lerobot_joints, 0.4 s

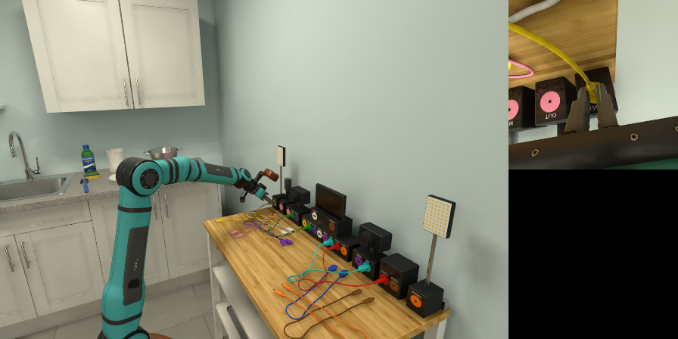R joints -15 10 100 -39 33 55, 875 132 910, 70 -17 -69, 24 97 0, 11. Camera -50 -911 1482, 60 76 -27, 78 -62 -3
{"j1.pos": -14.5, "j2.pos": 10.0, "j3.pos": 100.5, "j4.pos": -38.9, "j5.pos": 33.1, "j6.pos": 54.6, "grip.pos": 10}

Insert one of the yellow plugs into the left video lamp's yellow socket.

{"j1.pos": -14.1, "j2.pos": 11.1, "j3.pos": 99.4, "j4.pos": -39.9, "j5.pos": 32.4, "j6.pos": 54.9, "grip.pos": 0}
